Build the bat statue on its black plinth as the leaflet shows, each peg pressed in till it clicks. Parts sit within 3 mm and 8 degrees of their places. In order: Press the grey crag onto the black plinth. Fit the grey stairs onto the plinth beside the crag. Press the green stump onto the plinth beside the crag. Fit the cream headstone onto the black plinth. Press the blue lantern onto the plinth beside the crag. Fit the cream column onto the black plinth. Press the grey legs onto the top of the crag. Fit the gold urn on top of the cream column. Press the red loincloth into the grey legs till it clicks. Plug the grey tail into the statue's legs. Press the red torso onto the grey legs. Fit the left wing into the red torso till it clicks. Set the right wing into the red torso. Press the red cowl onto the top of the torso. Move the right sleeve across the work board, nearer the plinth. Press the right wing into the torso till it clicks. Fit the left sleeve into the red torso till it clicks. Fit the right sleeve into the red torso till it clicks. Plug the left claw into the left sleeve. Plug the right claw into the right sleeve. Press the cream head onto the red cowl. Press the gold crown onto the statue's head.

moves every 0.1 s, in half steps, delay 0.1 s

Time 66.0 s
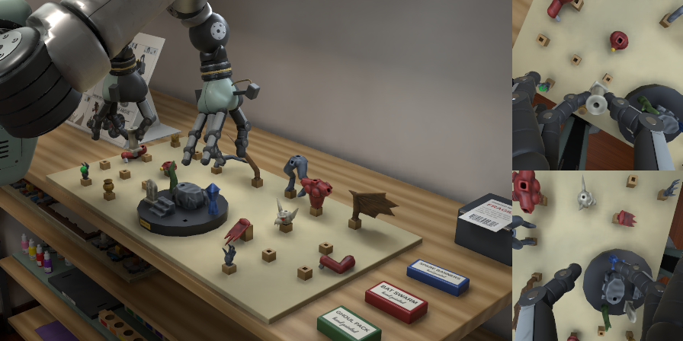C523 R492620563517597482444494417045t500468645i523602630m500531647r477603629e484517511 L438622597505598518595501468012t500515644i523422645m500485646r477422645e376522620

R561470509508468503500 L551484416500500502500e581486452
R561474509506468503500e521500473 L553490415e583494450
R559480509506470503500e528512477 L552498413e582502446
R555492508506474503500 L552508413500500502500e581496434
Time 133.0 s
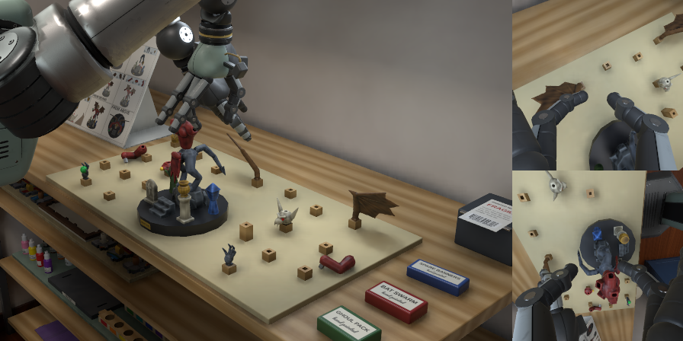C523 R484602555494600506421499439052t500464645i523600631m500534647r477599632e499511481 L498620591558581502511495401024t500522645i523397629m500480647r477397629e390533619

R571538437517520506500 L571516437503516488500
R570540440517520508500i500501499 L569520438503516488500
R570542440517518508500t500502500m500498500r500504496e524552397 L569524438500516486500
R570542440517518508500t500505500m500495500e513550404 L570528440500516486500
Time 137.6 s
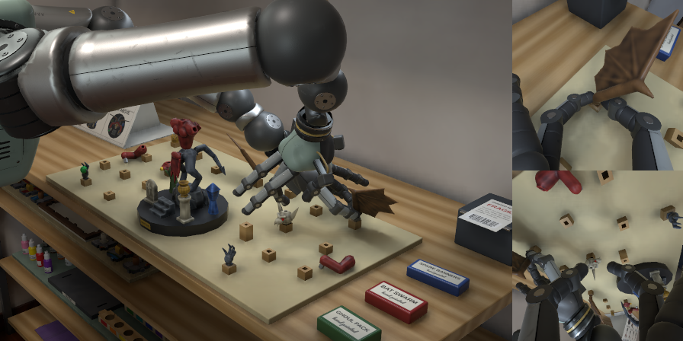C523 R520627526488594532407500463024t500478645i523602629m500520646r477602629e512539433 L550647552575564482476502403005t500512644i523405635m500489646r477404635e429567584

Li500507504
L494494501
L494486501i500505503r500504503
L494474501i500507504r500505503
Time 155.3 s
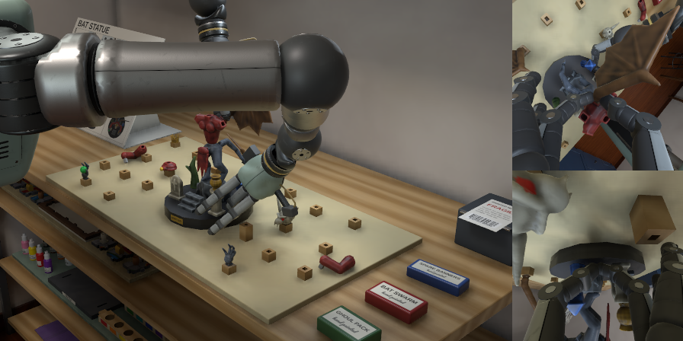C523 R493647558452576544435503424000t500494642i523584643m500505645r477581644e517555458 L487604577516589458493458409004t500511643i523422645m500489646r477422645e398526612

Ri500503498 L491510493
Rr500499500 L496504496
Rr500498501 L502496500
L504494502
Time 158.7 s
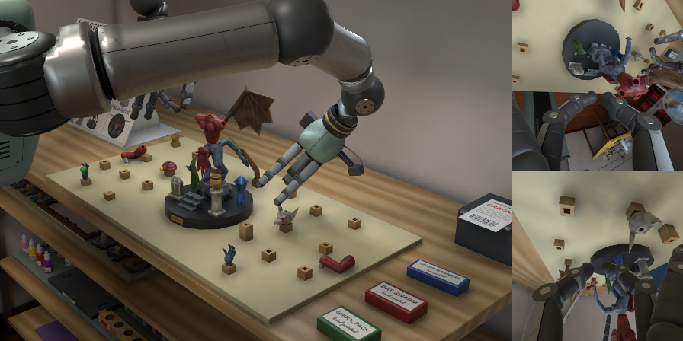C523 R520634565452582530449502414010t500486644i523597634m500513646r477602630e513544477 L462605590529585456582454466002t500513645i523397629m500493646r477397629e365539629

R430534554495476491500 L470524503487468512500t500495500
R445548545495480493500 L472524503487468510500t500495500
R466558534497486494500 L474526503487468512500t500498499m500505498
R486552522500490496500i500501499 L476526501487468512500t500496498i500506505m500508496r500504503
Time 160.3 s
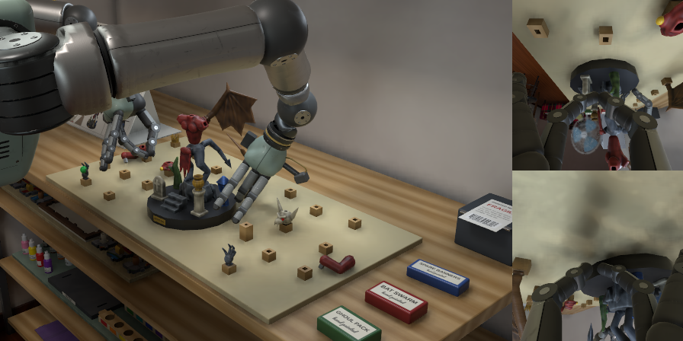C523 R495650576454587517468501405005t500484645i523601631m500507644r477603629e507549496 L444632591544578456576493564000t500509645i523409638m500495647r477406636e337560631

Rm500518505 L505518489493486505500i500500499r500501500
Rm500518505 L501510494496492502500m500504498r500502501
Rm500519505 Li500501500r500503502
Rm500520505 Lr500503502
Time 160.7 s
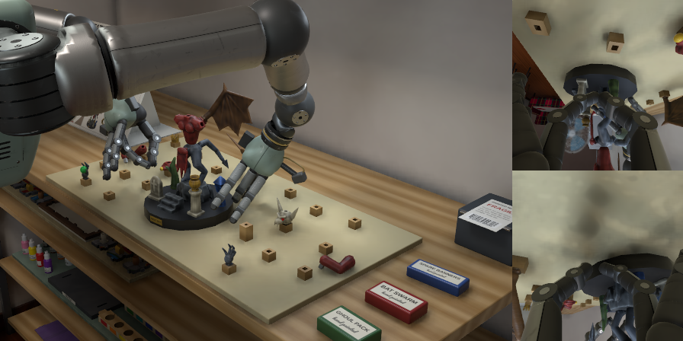C523 R494649576454587517468501405008t500484645i523601631m500510645r477603629e507549496 L445636590546578456570499571000t500510645i523409638m500495647r477406636e338562631

Rm500521505
Rm500522505
R485500494m500523506
L498496496i500499500
Rm500524506 L497496494
hold
Rm500524505
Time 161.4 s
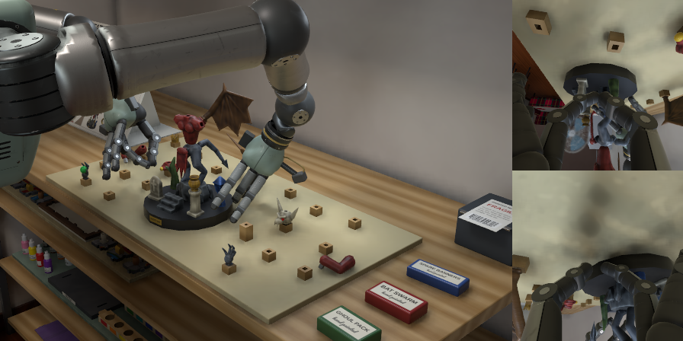C523 R494649576454587517468502405010t500484645i523601631m500512646r477603629e507549496 L445636590546578456570499571000t500510645i523409638m500495647r477409638e338561631

Rm500524505
Rm500525505
R489500495
R500498498m500526505
R506492499
R507480495
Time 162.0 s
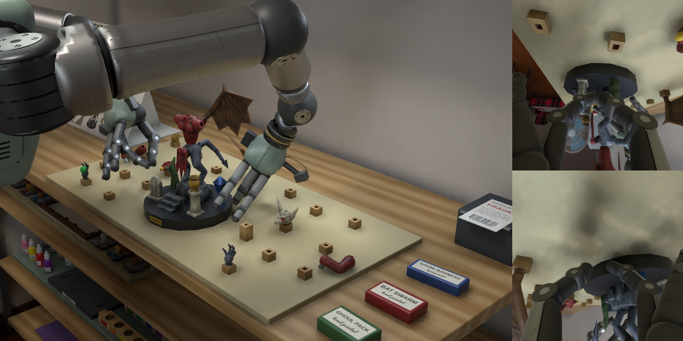C523 R496649577454587517468501405020t500484645i523601631m500522649r477603629e507549497 L444636589546578456570499571000t500510645i523409638m500495647r477409638e338562631

R513464494500508500500m500511501 Lt500498498
R526446495500516500500m500504500
R541436503502524500500m500492499 Lm500503498
R550440512504530502500m500483497 Lt500498499
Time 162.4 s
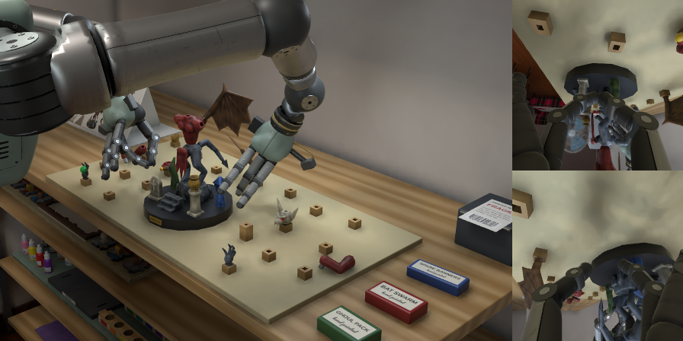C523 R500640577455587520461501408032t500484645i523601631m500534650r477603629e508546494 L444636589546577456570499571000t500510644i523409638m500496647r477409638e338562631

R553450522504534502500t500494500m500489496 L500500498
R550464529504534502500m500494497
R544478535504536504500
R539494538504536504500t500497500
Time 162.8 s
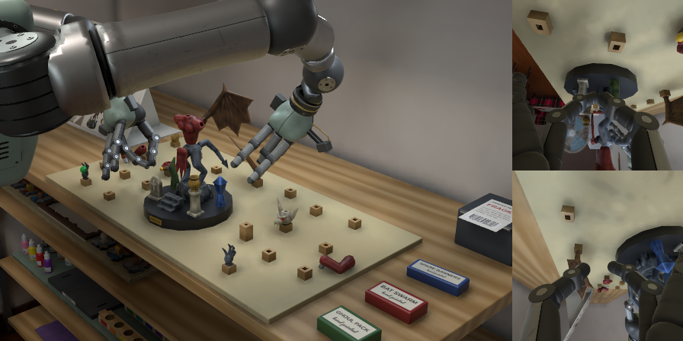C523 R512630583461586534439504421023t500480645i523601631m500521647r477603629e510544489 L444636589546578456570499571000t500510644i523409638m500495646r477409638e338562631

R530508537507534505500
R522520536509534505500
R508530531507534505500
R491538525507532507500
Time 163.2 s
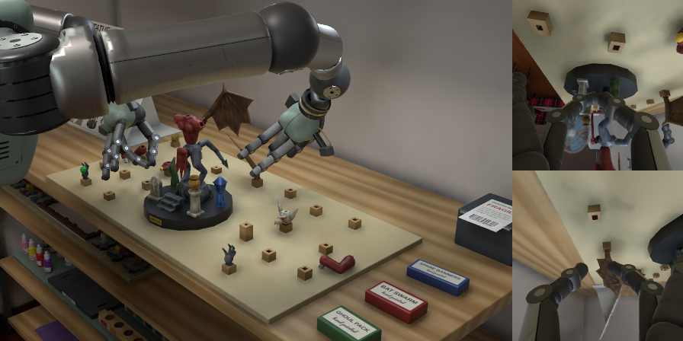C523 R518633592468582547420503440025t500478645i523601631m500521647r477603629e511550489 L444636589546578456570499571000t500510644i523409638m500495646r477409638e338562631

R474538519509532507500
R455532507509530507500
R448514500509522507500
R451494496504512504500
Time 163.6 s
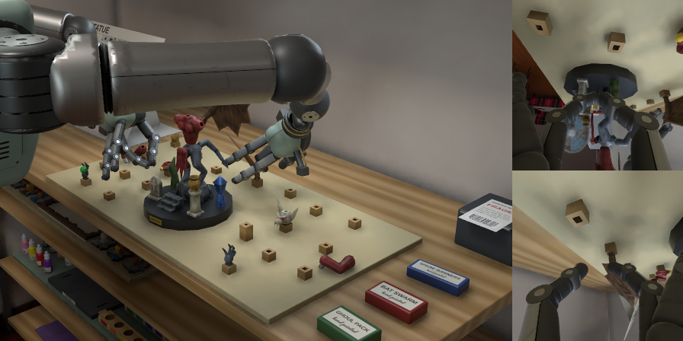C523 R511641596476578558408501460025t500478645i523601631m500521647r477603629e513560483 L444636589546578456570499571000t500510644i523409638m500495646r477409638e338562631

R465486496502506502500
R484492498
Ri500502498
hold
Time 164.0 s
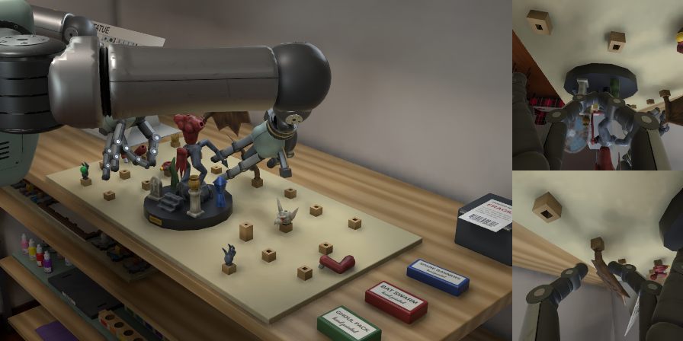C523 R506640595477577560407501464025t500478645i523599632m500521647r477603629e514562479 L444636589546578456570499571000t500510644i523409638m500495646r477409638e338562631

Ri500503497
R494502503i500504496
R491514511i500505495
R490522515i500506495
R492524515i500505496
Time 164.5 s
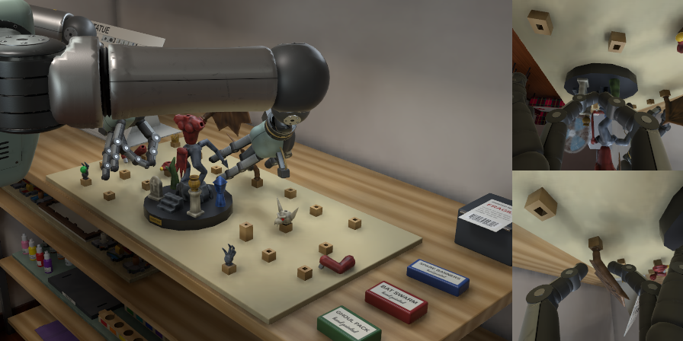C523 R505641597477576560407501463025t500478645i523598633m500521647r477603629e513563481 L444636589546578456570499571000t500510644i523409638m500495646r477409638e338562631

R495520513
R495514509
R496508504
hold
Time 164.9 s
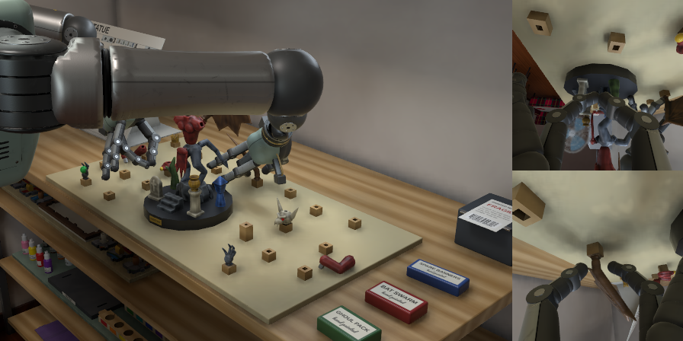C523 R503646600477577560407500464025t500478645i523602629m500521647r477603629e512565485 L444636590546578456570499571000t500510644i523409638m500495646r477409638e338562631

hold
Rt500502500m500498500
Rt500505500m500495500
Rt500505500m500495500
Rt500505500m500495500
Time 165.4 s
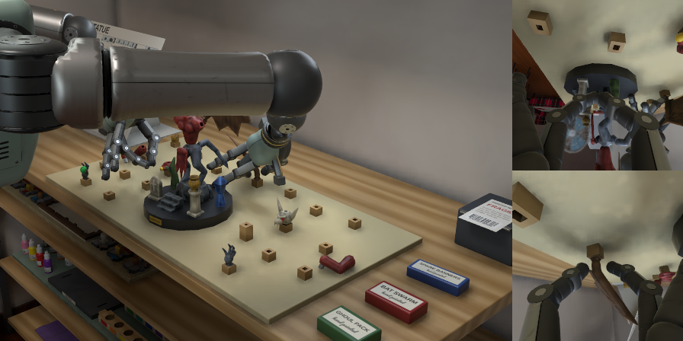C523 R503646600477577560407500464020t500480645i523603629m500518647r477603629e512566485 L444636589546578456570499571000t500510644i523409638m500495646r477409638e338562631

R498498498t500505500m500495500
Rt500505500m500495500
Rt500503500m500495500 Lm500504498
Rt500499500m500495500
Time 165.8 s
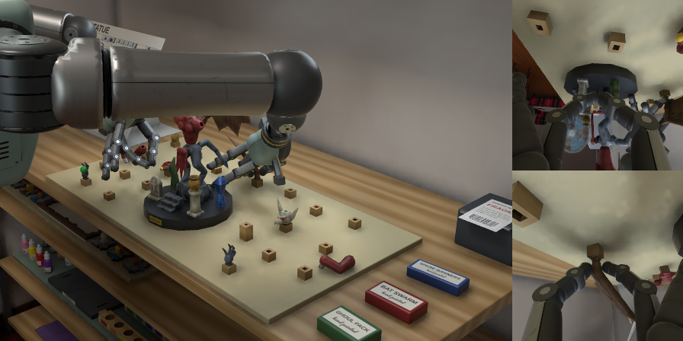C523 R503646600477577560407500464010t500485645i523603629m500513647r477603629e512566485 L444636589546578456570499571000t500510644i523409638m500495646r477409638e338562631

Rt500502499m500498499
Rt500514494i500498502m500481490r500498501
R500498498t500527486i500495504m500466478r500495504
Rt500534479i500494505m500457466r500494505 Lm500503499
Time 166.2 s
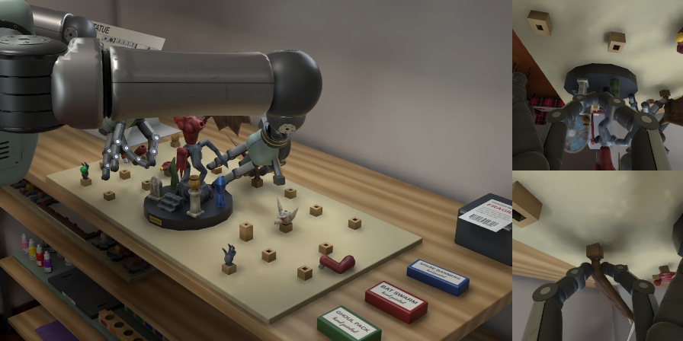C523 R503646600477577560407500464007t500486645i523602630m500510646r477601631e512566485 L444636589546578456570499571000t500510644i523409638m500496646r477409638e338562631

Rt500532480i500494505m500457467r500494505
Rt500531481i500494505r500494505
Rr500493505
Ri500494505r500493505
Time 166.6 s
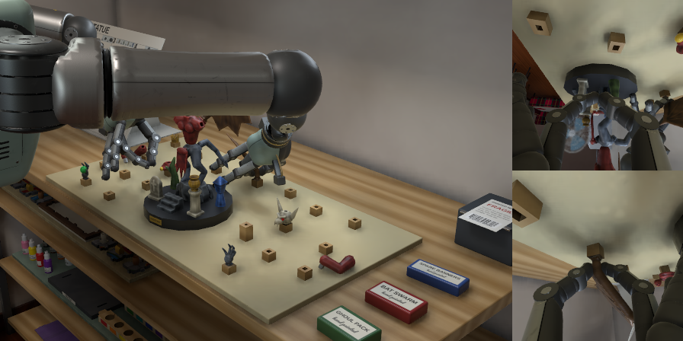C523 R503646601476577560407500464005t500487644i523600631m500510646r477594636e512566486 L444636590546578456570499571000t500510644i523409638m500495646r477409638e338562631

Ri500494505r500493504
R498496496r500494504
R498486496i500492506r500495503
R500474496i500491507r500495503
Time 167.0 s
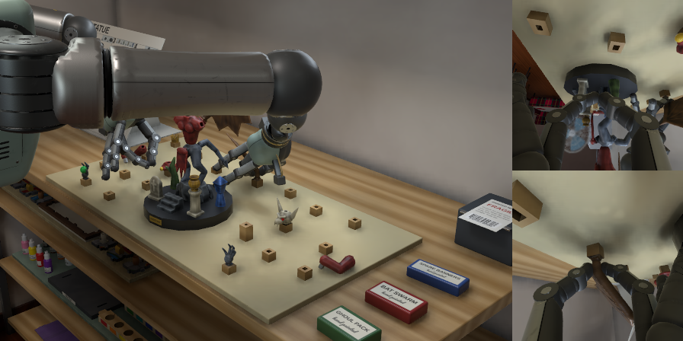C523 R503646601476577559407499464005t500487644i523599632m500510646r477586641e512566486 L444636590546578456570499571000t500510644i523409638m500495646r477409638e338562631

R504460500r500498501
R511452507498498500500t500528484i500494504m500459471r500498501
R517442526494496503500t500518490m500475484r500498501
R513438543489496505500t500521488i500498501m500471480
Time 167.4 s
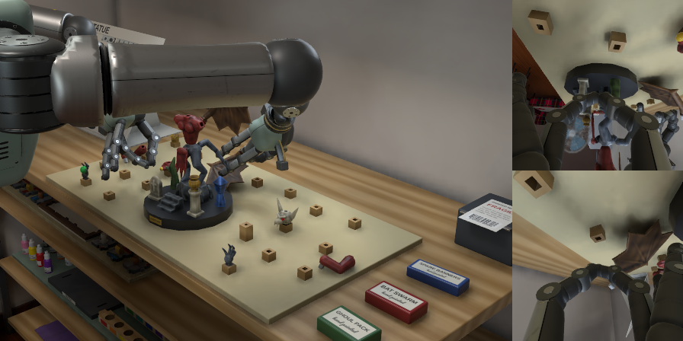C523 R505637602476577559407499463000t500493642i523589640m500501642r477583643e512562486 L444636589546578456570499571000t500510644i523409638m500495646r477409638e338562631

R484438552483494508500t500497503i500514489m500505504r500520486 Lm500504498
R450442552479492510500t500499503m500502504
R424452539477492511500t500501502
R436468517483494506500t500504501
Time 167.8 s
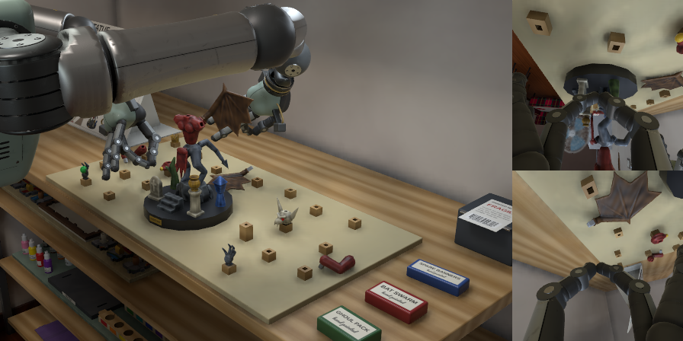C523 R499625613467582547410487459000t500490645i523599632m500505646r477599632e503553504 L444636590546578456570499571000t500510644i523409638m500495646r477409638e338562631

Rt500509496i500501499m500486494r500501499
R497498494498500500500t500517491i500494505m500476486r500496504
Rt500508496m500488494r500493506
Rt500503499i500494505m500495498r500493506
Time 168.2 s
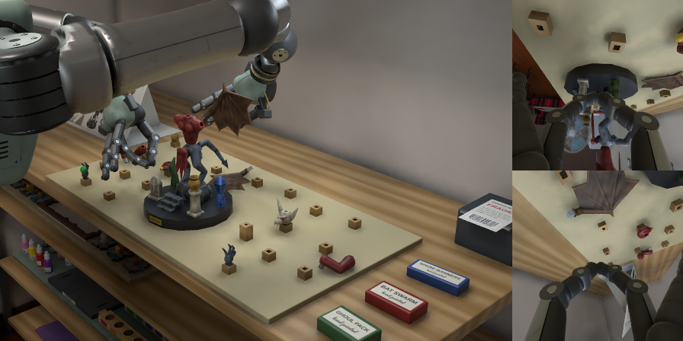C523 R493622614465584541411483458000t500492645i523599632m500504647r477600631e497549511 L444636589546578456570499571000t500510644i523409638m500496646r477409638e338562631

Rt500502499i500494505m500496498r500494505
R500496496i500494504r500498502
R508486483t500503498i500497502r500500499 L500498496
R522474467t500503498i500501499
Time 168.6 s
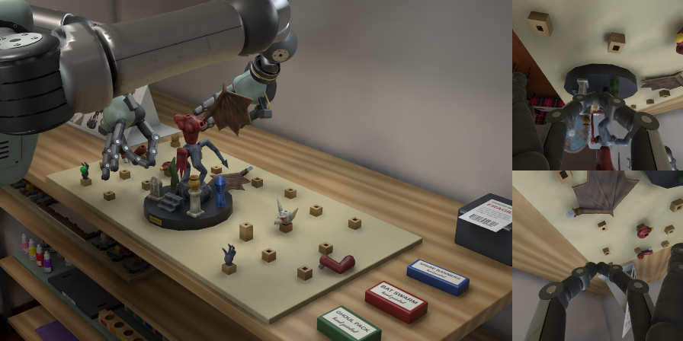C523 R493622614465584541411483458000t500491645i523592638m500505647r477593637e497549511 L444636590546577456570499571000t500510644i523409638m500496646r477409638e338562631

R543468455i500499500
R558470447m500496498r500504497
R566492446t500503498i500498501 Lm500503499
R566518448500498500500
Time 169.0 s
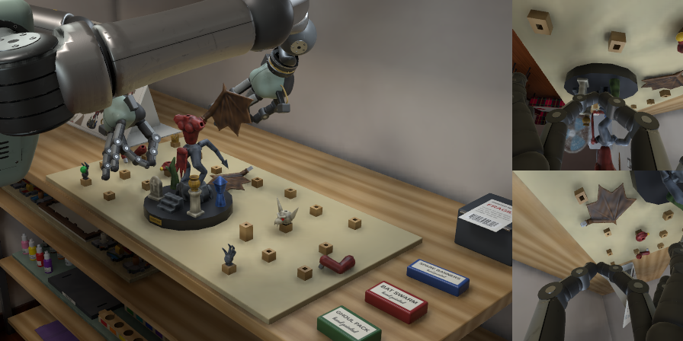C523 R503616605465584541411483458000t500491645i523590638m500505647r477591638e502546503 L444636589546578456570499571000t500510644i523409638m500495646r477409638e338562631

R549530454500486496500t500502499
R522530461499474494500
R502526468501468492500
R495522470501466492500
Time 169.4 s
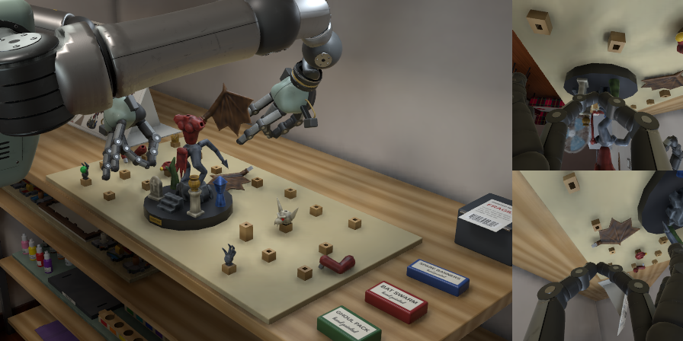C523 R512623596462585536417486447000t500491645i523590638m500505646r477593637e504546500 L444636589546578456570499571000t500510644i523409638m500495646r477409638e338562631

R491518473501464492500
R489518473503464492500
R487518473503466494500
R485516472502466496500
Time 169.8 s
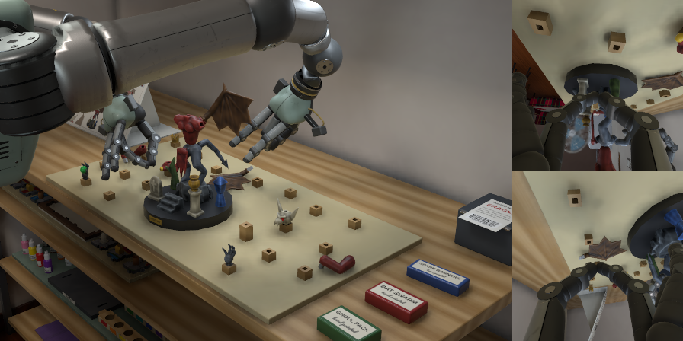C523 R510627590459587527433492426000t500491645i523590638m500505646r477593637e503545502 L444636589546577456570499571000t500510644i523409638m500495646r477409638e338562631

R483512474502464496500m500497498
R483512476504464496500
R481514476504466498500
R481514474502466500500
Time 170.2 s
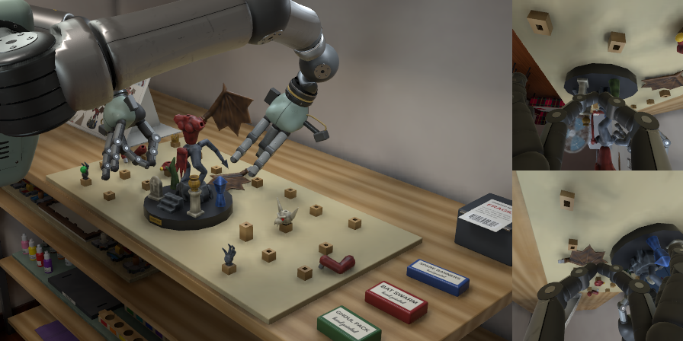C523 R506631585456588517455495411000t500491645i523590638m500505646r477593637e501543504 L444636589546577456570499571000t500510644i523409638m500495646r477409638e338562631

R479512472502466500500 Lm500504498
R477512474504464500500
R475512475504464502500
R473514473504466502500
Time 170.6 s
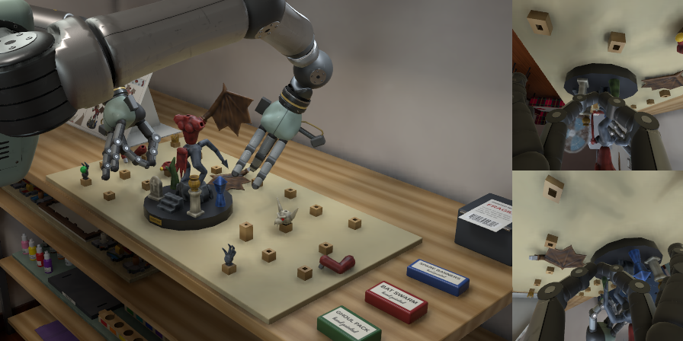C523 R502634580453588507481497402000t500491645i523590638m500505646r477593637e499542507 L444636589546578456570499571000t500510644i523409638m500495646r477409638e338562631

R471514475504468502500
R471516479504470504500
R470516487504478502500
R471518493502488500500
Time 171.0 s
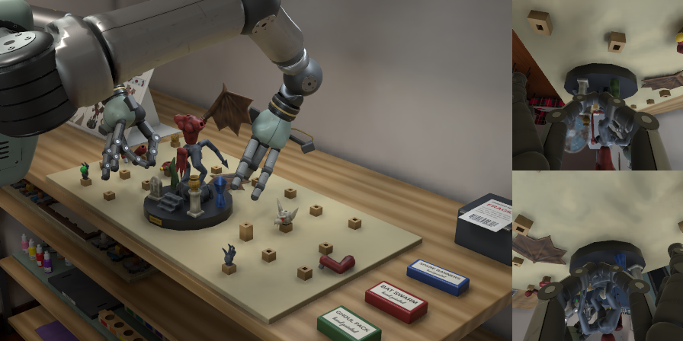C523 R496638576451587498504500400000t500491645i523590638m500505646r477593637e497540509 L444636589546578456570499571000t500510644i523409638m500495646r477409638e338562631

R481510496
hold
hold
R500498498
hold
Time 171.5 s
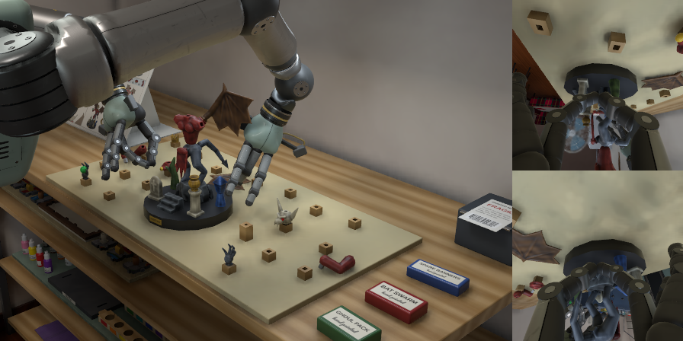C523 R493640575451587497508501400000t500491645i523590638m500505646r477593637e497541509 L444636589546578456570499571000t500510644i523409638m500495646r477409638e338562631

R500500496
R501500494
Lm500503499
hold
hold
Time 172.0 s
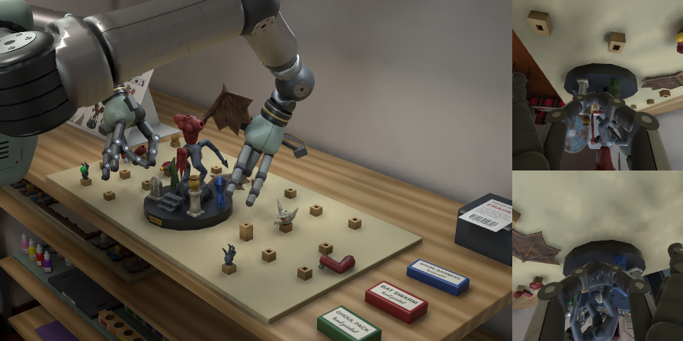C523 R493640575451587497507501400000t500491645i523590638m500505646r477593637e497541509 L444636589546577456570499571000t500510644i523409638m500495646r477409638e338562631

L501480506500494500500
L506458517498486500500
L518444530496478502500t500502500i500497498m500499500r500497498
L531440539496472502500t500508500i500492494m500490500r500492494
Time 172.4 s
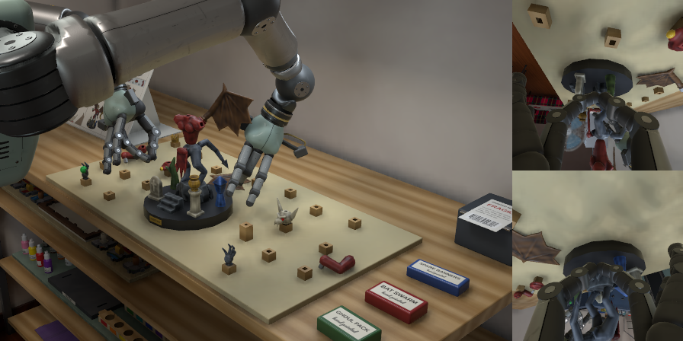C523 R493640575451587497507501400000t500491645i523590638m500505646r477593637e497541509 L445631592548577458566499575000t500510644i523409638m500495646r477409638e336560630

L548446547494468501500t500512501i500489492m500484501r500490492
L556464550492468501500r500491493
L564486553492466501500
L568506551492466499500t500503500m500497500e545506505
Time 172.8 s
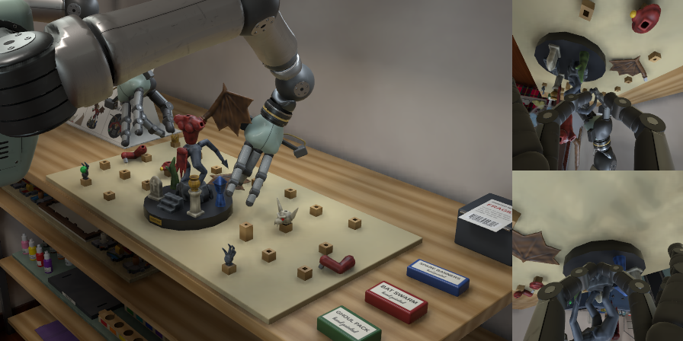C523 R493640575451587497507501400000t500491645i523590638m500505646r477593637e497541509 L454621602556576466548504588019t500519645i523399631m500483647r477400631e339558631

L571528542492466499500i500498498e553516504
L571542536492466497500e553526502
Re499512506 L569556526492468497500m500501500
L569564520494472497500t500499500
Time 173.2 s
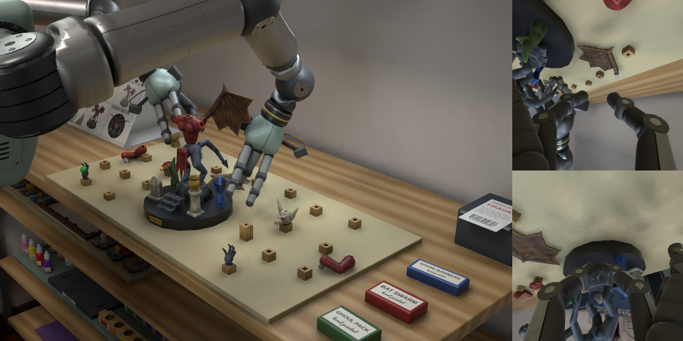C523 R493640575451587497507501400000t500491645i523590638m500505646r477593637e497541509 L470626612563574476524511596024t500522645i523399631m500480647r477397629e349561632

L564566511494476497500
L557560504495480494500
L546550497498484496500
L534536494498488498500
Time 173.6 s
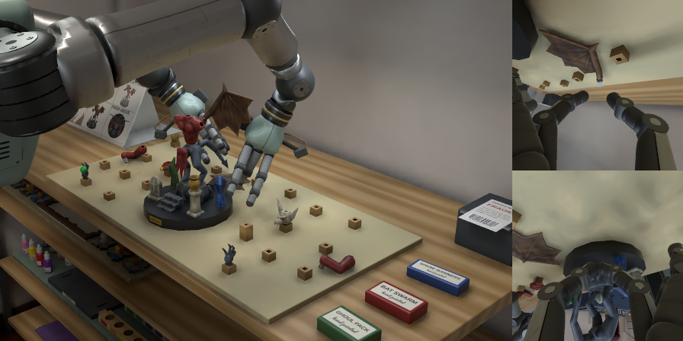C523 R493640575451587497507501400000t500491645i523590638m500505646r477593637e498542509 L485640616569571484507516598023t500521645i523399631m500481647r477397629e361570630

L517516494
L504504496
hold
hold
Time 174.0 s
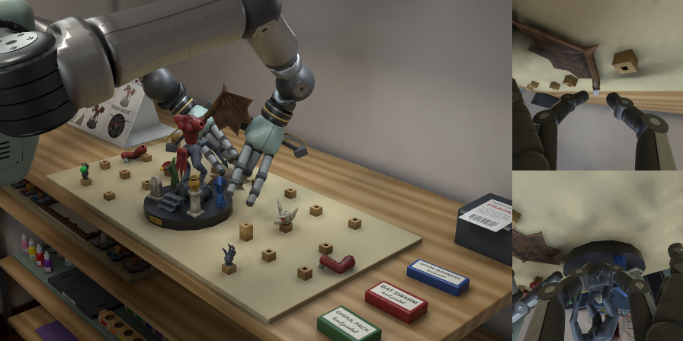C523 R493640575451587497507501400000t500491645i523590638m500505646r477593637e498542509 L490645616570570487502517598023t500521645i523399631m500481647r477397629e365574629

L509510495
L519520492502500498500
L521522490
L517518494502500500500
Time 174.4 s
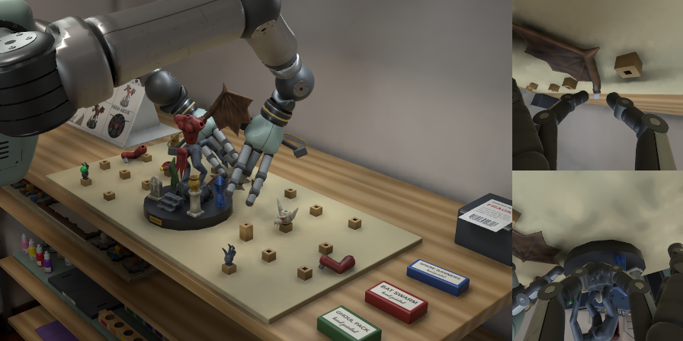C523 R493640575451587497507501400000t500491645i523590638m500505646r477593637e498542509 L492647615570570487502517599023t500521645i523399631m500481647r477397629e368575629

L515512494
L511508495
L506504495
hold
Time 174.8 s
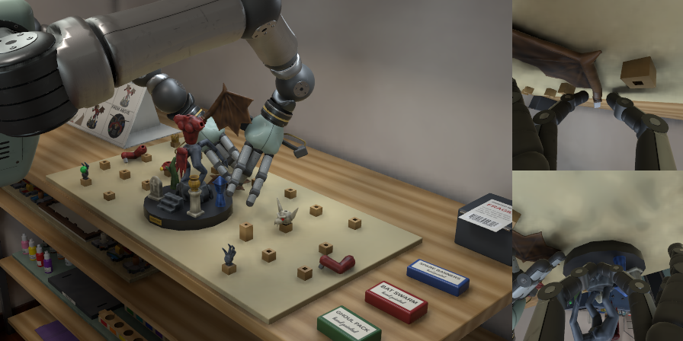C523 R493640575451587497507501400000t500491645i523590638m500505646r477593637e498542509 L495650614570570487502516599022t500521645i523399631m500481647r477397629e371577627

Lt500499500i500498498m500503499
Lt500496500m500506499
hold
Lt500496500m500505500
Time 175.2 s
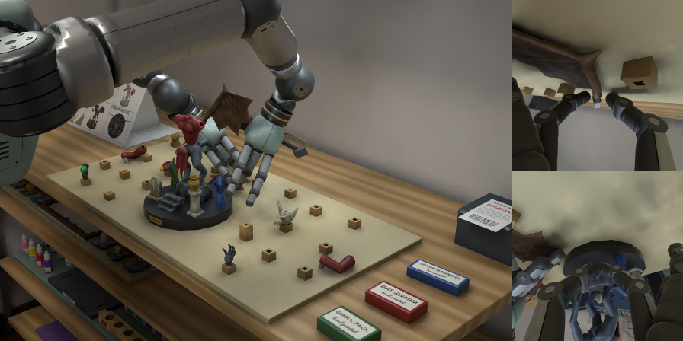C523 R493640575451587497507501400000t500491645i523590638m500505646r477593637e498542509 L496650614571570488502516599018t500519645i523400631m500484646r477397629e372577627

Lt500495500m500504500
Lt500495500m500504500
Lt500495500m500505500
Lt500497499m500504499
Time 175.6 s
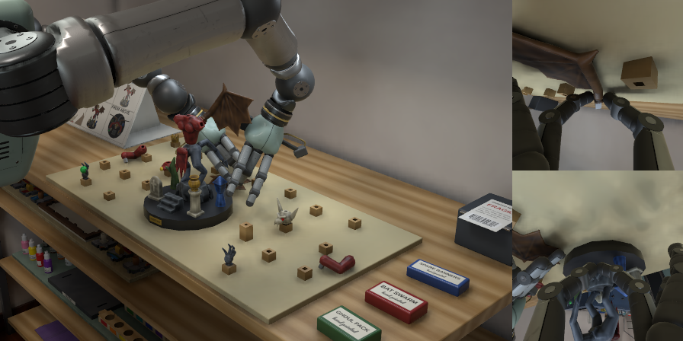C523 R493640575451587497507501400000t500491645i523590638m500505646r477593637e498542509 L495650614571570487502516599010t500516645i523400632m500488647r477397629e372577627

Lt500490496i500500499m500515493r500503502
Lt500484492i500503502m500524487r500506505
Lt500482491i500506505m500526485r500506505
Lt500484493i500505504m500523489r500506505
Lt500490496i500504503m500515494r500506505
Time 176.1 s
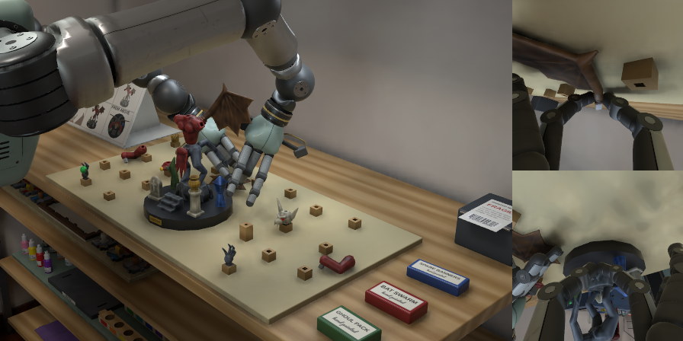C523 R493640575451587497507501400000t500491645i523590638m500505646r477593637e498542509 L496651614570570487502516599006t500514644i523406636m500490646r477402633e372577627

Lt500492497i500504502m500511495r500507505
Li500503502m500512495r500507505
Li500502501
Li500505503r500505503
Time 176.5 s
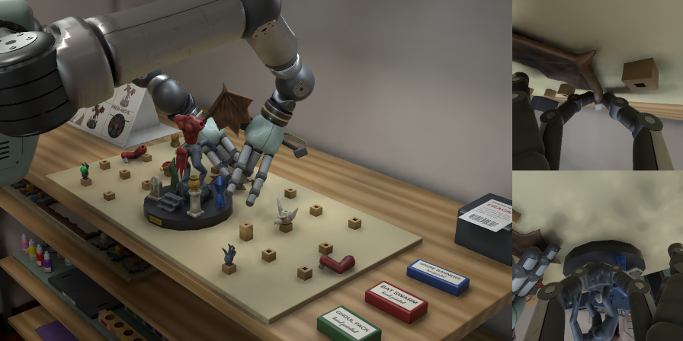C523 R493640575451587497507501400000t500491645i523590638m500505646r477593637e498542509 L495651614570570487502516599007t500514644i523411640m500489646r477409639e372577627

Li500504502r500503502
L502500500i500504502
Li500503502r500502501
Lt500491497i500504502m500514494r500501500
